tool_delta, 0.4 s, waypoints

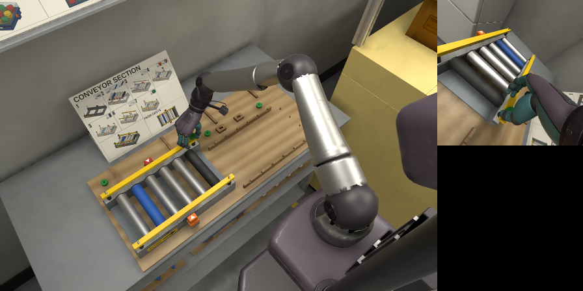R -111 990 682, 0 100 0, -67 0 -74, 38, tips 15 18 125, 23 71 125, 7 70 125, -10 40 65, -21 39 57. Base. Camera 1130, -1 83 56, 100 1 0

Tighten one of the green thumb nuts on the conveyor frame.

R470514500500500500492t499508499i500500500m500499500r500500501l500500502 B500500501
